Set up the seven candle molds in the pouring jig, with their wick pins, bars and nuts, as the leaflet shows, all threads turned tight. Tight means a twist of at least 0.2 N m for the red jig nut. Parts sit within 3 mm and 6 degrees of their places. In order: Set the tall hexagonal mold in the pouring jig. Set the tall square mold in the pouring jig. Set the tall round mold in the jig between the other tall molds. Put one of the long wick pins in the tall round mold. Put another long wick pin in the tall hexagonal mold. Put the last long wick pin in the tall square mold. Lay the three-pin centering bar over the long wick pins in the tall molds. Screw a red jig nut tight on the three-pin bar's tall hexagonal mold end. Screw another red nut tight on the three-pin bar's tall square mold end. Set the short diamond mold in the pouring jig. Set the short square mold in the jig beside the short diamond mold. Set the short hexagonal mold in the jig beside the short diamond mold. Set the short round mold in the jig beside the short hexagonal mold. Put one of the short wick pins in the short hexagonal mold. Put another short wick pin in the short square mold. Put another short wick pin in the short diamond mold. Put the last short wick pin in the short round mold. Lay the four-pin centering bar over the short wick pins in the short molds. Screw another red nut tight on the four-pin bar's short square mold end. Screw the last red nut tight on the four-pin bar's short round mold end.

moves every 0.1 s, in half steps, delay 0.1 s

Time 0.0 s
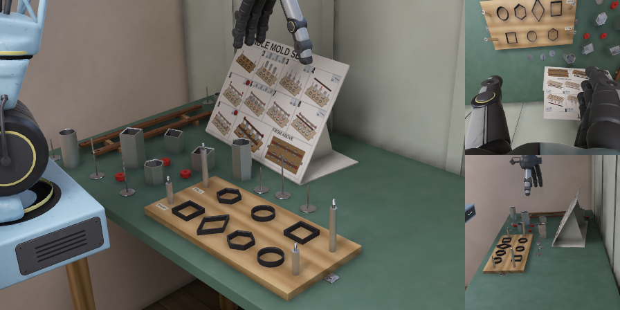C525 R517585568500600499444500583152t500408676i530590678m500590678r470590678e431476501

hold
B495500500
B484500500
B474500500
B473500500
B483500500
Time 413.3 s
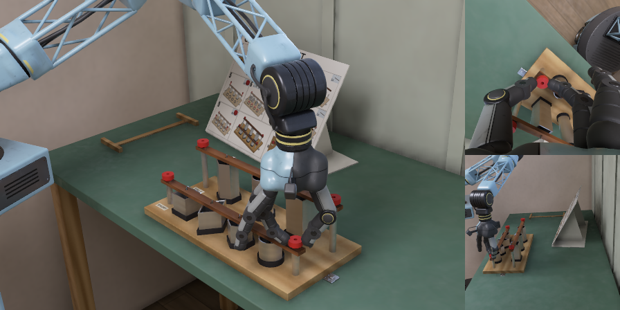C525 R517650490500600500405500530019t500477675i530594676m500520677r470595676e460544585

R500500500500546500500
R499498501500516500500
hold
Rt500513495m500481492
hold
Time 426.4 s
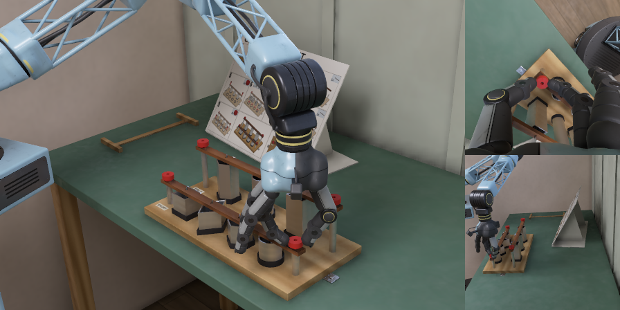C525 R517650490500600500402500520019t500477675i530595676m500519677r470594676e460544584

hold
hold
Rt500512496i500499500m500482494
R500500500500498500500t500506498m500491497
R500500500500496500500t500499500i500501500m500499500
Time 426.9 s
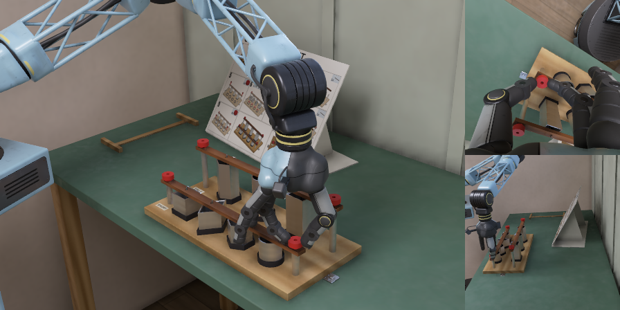C525 R517650490500600500408500540019t500477675i530594676m500519677r470594676e460546586

R500500500500494500500i500501500m500500499
R500500500500490500500m500501500
R500498500500462500500t500499500e498490496
R499498499500432500500t500498500i500503498m500501500r500504498
R499500499500416500500t500496500m500503500
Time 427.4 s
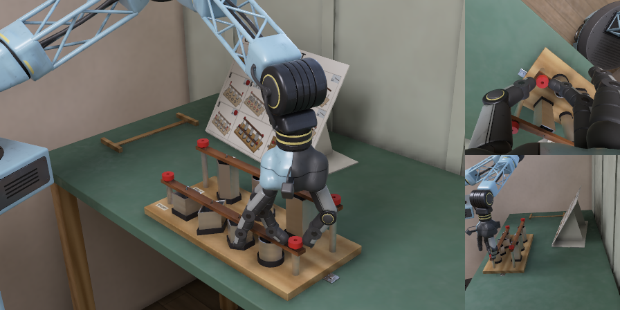C525 R517650490500600500402500520024t500475675i530595676m500522677r470594676e460545585

R499500499500412500500m500503500e491464481
R500498500499412499500
R500498500499412499500i500514493m500502500r500514493e491468481
R500498500500410500500i500518490r500518490
R500502500500410500500i500516490r500515491
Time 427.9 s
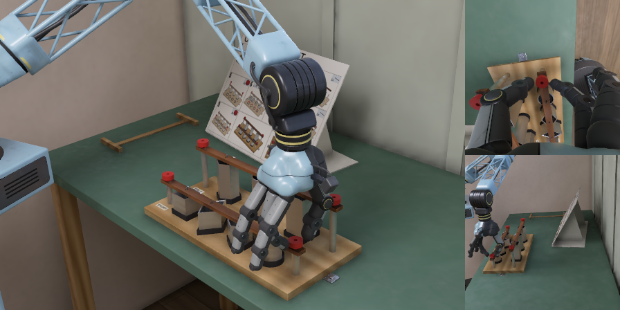C525 R517650490500600500418500443031t500471676i530606671m500525677r470605671e458536579

R501504499499412499500i500513490r500513491e492468474
R500504500499412499500i500510492m500501500r500510492
R499504501499412501500r500507494
R499502499500428500500i500504497r500503497
R500500500500462500500r500503497
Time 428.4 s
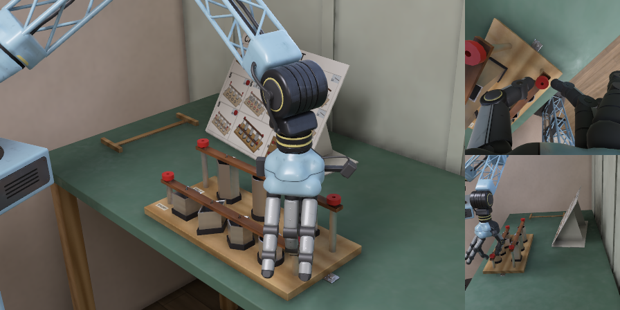C525 R517651490500600500484500401032t500471676i530623658m500527677r470620661e456527571

Rr500503497
Rr500503497
Rr500503497
Rt500502500m500498500r500506495
R501502501500504500500t500504500m500496500
R501502501500506500500
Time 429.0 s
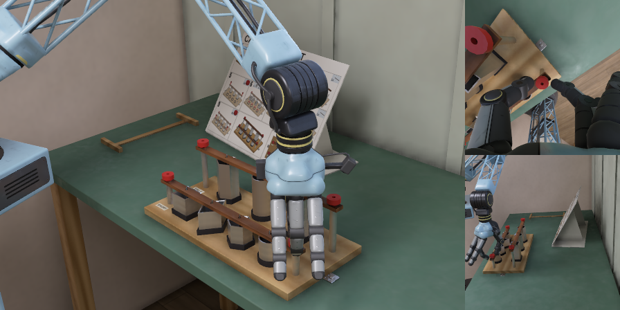C525 R518651490500600500494500400032t500472676i530625657m500526677r470619662e455525569

R500500500500506500500t500504500m500496500e502506507
R499498499500504500500t500504500m500496500e502506507
R500500500500504500500t500499500m500501500
R500500500500506500500t500507498i500498501m500490497r500499501
R500500500500506500500t500514494i500495504m500478491r500495504
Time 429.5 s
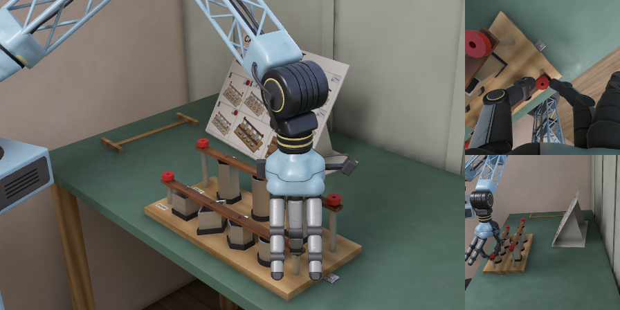C525 R518651490500600500490500401025t500475676i530625657m500523678r470624657e456526571

R500500500500518500500t500521492i500493506m500470487r500491507
R499498501500542500500i500492506r500492506
R499498501500562500500t500520492i500492506m500471487r500492506
R499498501500568500500i500492506r500492505e507528525
R500500500501570499500i500492505r500492505
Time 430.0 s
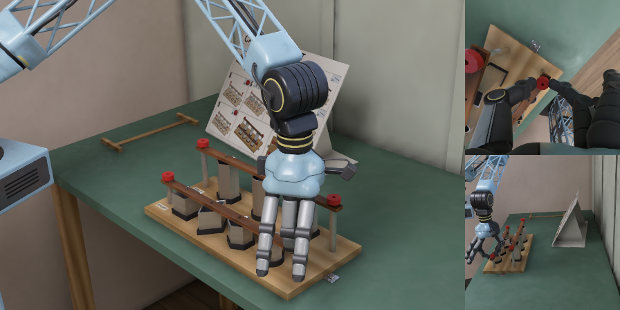C525 R518651490500600500462500408019t500478675i530615665m500520677r470615665e456529573

R500498500501570499500i500492505r500492505e508530524
R499498501500570500500i500492505r500492505
R499500501501568501500i500492505r500492505
R499500501501568501500i500492504r500492504
R500500500500570500500e507528519
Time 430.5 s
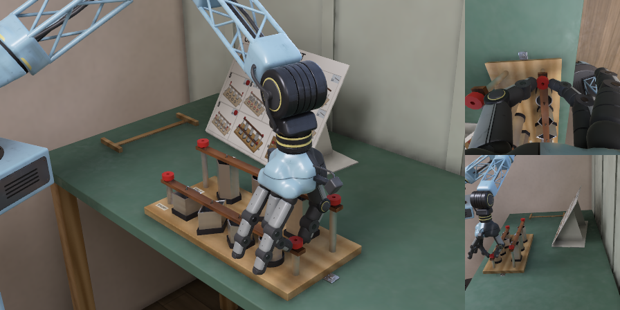C525 R517651490500600500414500448019t500478675i530603673m500520677r470602673e458536579

R499500501500558500500r500496502
R500500500501530499500i500497501r500497501
R499500499501510499500
hold
hold
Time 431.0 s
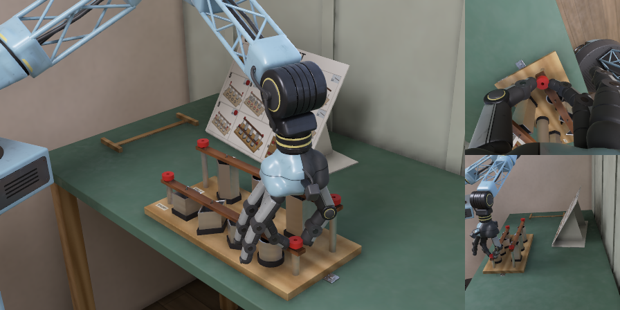C525 R517651491500600500401500484019t500478675i530596676m500520677r470595676e459540582

R500496500t500510496m500484494
R500494500t500501500m500498500
R500492500t500499500m500501500
R500490500
Rt500500499m500500499
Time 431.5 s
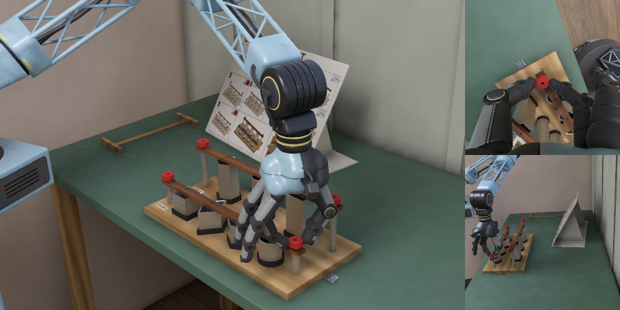C525 R517651491500600500401500484023t500476675i530595676m500522678r470595676e459540582

Rt500499499m500500499
Rt500496500m500503500
Rm500503500
R499498499500494500500t500498500i500502499m500502500r500502499
R499500499500464500500t500498500i500515492m500501500r500514493e498492496
R499500499500430500500t500498501i500517491m500501501r500517491
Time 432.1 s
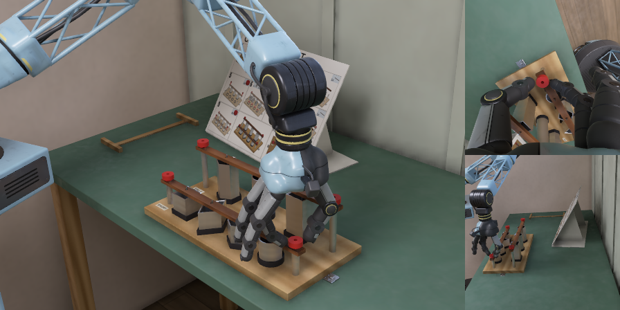C525 R517650490500600500402500480029t500473675i530596675m500525677r470596675e459539582

R500500500499412501500i500516490r500520488
R500500500499410499500i500515489m500501501r500516489e489464476
R500502500499412499500i500512490m500501500r500512491
R500504500500412500500i500509493r500507494
R500504500500410500500e493468469
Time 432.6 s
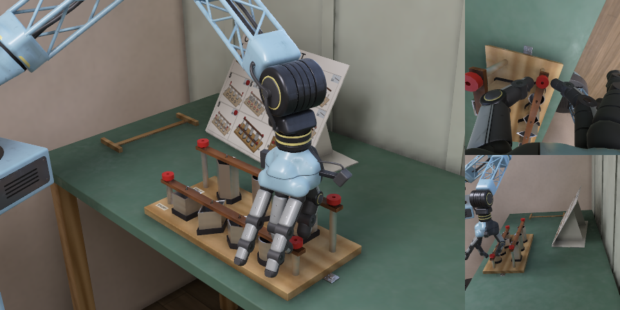C525 R517651490500600500445500417032t500471676i530621660m500527678r470622660e457531576

R500506500500416500500
R500504500499448499500r500502498
Rr500503497
R500498500500498500500
hold
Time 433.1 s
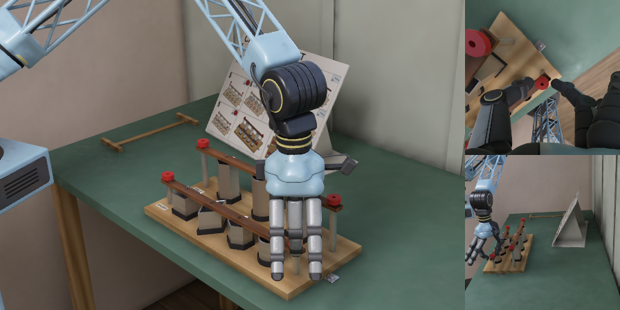C525 R518651490501600500490500400033t500471676i530624657m500527678r470622659e455525570

R500500500t500502500m500498500r500502498
R497500500500504500500t500505500m500495500
R497500500500506500500
R499500499500506500500t500505500m500495500r500503497
R500500500500506500500t500501500m500495500
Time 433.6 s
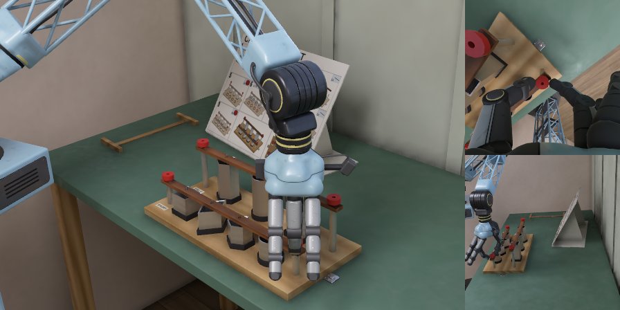C525 R517651490500600500488500401025t500474676i530624657m500523678r470621660e456526570

Rm500499500
R500500500500504500500t500508497i500497502m500488495r500502498
R500500500500506500500t500516494i500493506m500477490r500499501
R500500500500510500500t500522491i500492506m500469485r500495504
R500500500500532500500i500492506r500493506
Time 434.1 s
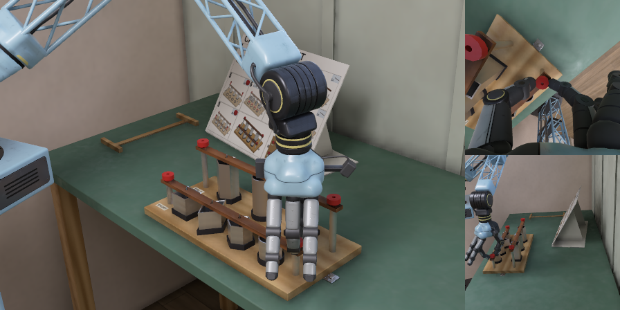C525 R517652490500600500483500402021t500476675i530620661m500520677r470619662e456526571

R500498500500554500500i500492506r500492506e507524522
R500498500500566500500i500492505m500471487r500493505
R499498501500564500500i500492505
R500498500500540500500i500492505r500499501
Ri500492505
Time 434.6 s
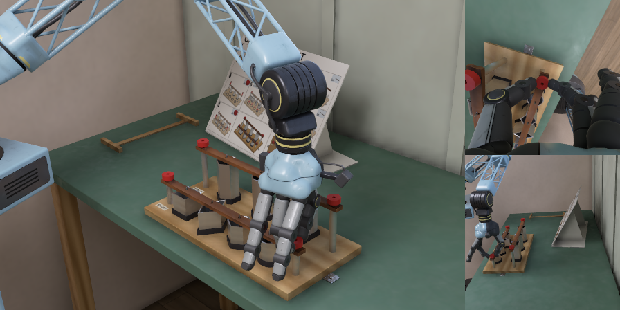C525 R517651490500600500439500421019t500477675i530608669m500520677r470607671e457531576

Ri500492505
R500500500500502500500i500492504
hold
hold
R500500500501524501500i500497501e503512508
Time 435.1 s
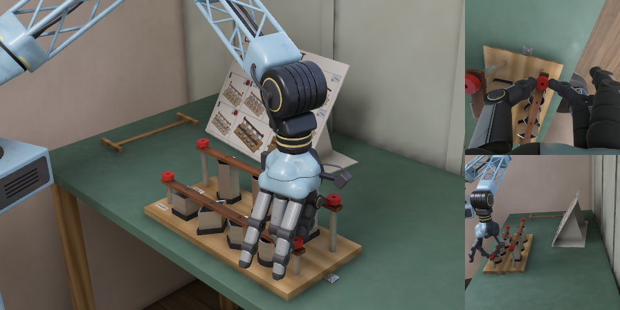C525 R517651490500600499438500422019t500477675i530597675m500520677r470608670e457532576

R500500500503542500500
R500500500500534500500
hold
R497500500500504500500
hold
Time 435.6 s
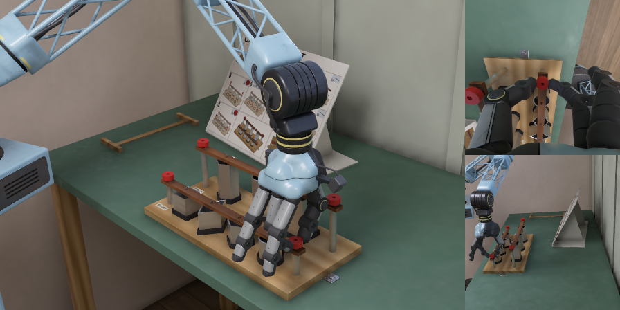C525 R517651490500600499424499435019t500477675i530594676m500520677r470608670e458534578

Rt500515495m500477491
R500496500t500505498m500492497
R500494500t500500499m500501500
R497492500t500499500
R497490500
Rt500500499m500500499
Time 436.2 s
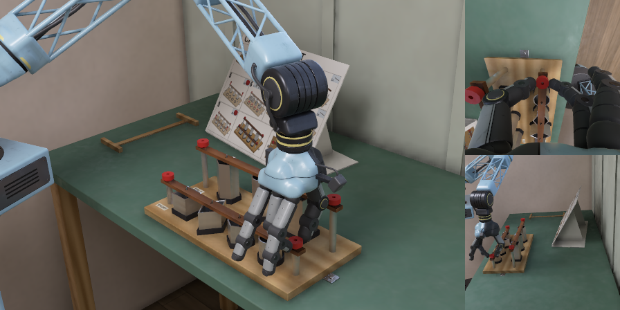C525 R517651490500600500423500436024t500475675i530594676m500522678r470608670e458534578

Rt500498500m500502500
Rt500496500m500504500
Rm500503500
R500496500t500498500i500514493r500507495
R500480500t500496500i500520489m500505500r500512491e496496504
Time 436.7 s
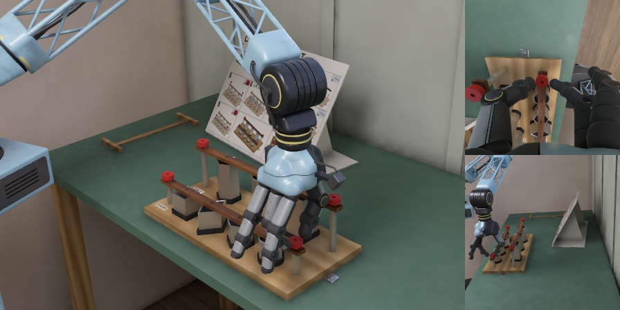C525 R517650490500600500423500436029t500472675i530594676m500525678r470608670e457533578

R500458500t500492500i500520488m500508500r500512491e489486506
R500430500i500515489m500508501r500509492e478470504
R499408501i500511491e469460502
R499394501i500508494r500505496e466456502
R500394500i500505496r500503497e467458497
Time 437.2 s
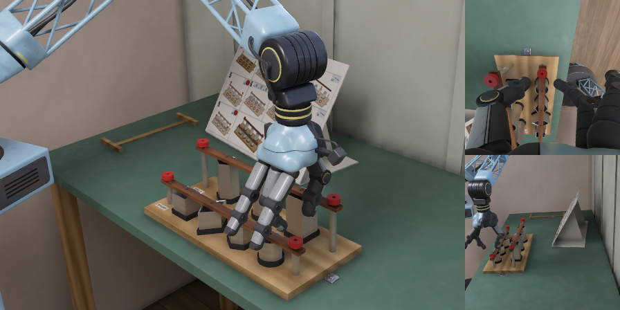C525 R517636490500600500423500436045t500465675i530619661m500533678r470619662e453528579

R500412500e474466496
R500434500r500505496
R501464501i500502498r500505496
Ri500503497
Rr500504496
